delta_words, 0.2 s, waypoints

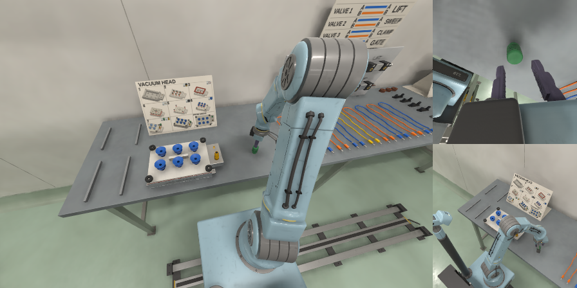R 198 539 472, -1 100 0, 47 1 89, 41. Base. Camera 624, 0 75 66, 100 0 0

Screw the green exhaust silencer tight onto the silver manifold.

R down 7 tipaway 0 B500500500
